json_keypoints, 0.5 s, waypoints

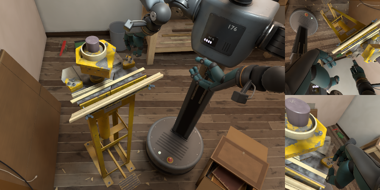R 273 -259 1120, 13 6 -99, -33 -94 -10, 11, tips 17 29 106, 18 65 108, 6 44 75, -10 40 66, -21 40 59. L 286 -3 1222, -26 -97 0, 0 0 100, 30, tips 15 -24 124, 23 -69 125, 6 -69 125, -10 -40 66, -21 -39 60. Camera 776 98 1650, -53 -31 -79, -58 81 8
{"right": {"points": [256.7, -266.0, 1238.4, 277.6, -244.9, 1121.2, 267.5, -273.6, 1118.2], "thumb": [17.3, 28.9, 106.2], "index": [17.8, 65.2, 108.0], "middle": [5.9, 43.6, 74.8], "ring": [-10.1, 40.3, 66.2], "little": [-21.3, 39.5, 59.4]}, "left": {"points": [316.8, 112.6, 1222.0, 285.7, -3.3, 1247.0, 285.8, -3.4, 1197.1], "thumb": [14.7, -24.1, 124.1], "index": [23.2, -69.0, 125.1], "middle": [6.2, -69.0, 125.1], "ring": [-9.8, -40.1, 66.0], "little": [-21.1, -38.8, 59.7]}}

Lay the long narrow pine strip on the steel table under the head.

{"right": {"points": [254.0, -267.6, 1244.8, 274.7, -246.5, 1127.5, 264.4, -275.7, 1124.6], "thumb": [17.6, 28.7, 106.2], "index": [17.4, 65.7, 108.0], "middle": [5.8, 43.7, 75.1], "ring": [-10.2, 40.3, 66.3], "little": [-21.0, 39.5, 59.5]}, "left": {"points": [317.3, 112.5, 1221.8, 286.2, -3.5, 1246.8, 286.3, -3.5, 1196.7], "thumb": [14.2, -23.9, 124.0], "index": [23.2, -68.2, 125.5], "middle": [6.2, -68.2, 125.5], "ring": [-9.8, -40.2, 65.1], "little": [-20.9, -38.8, 59.8]}}
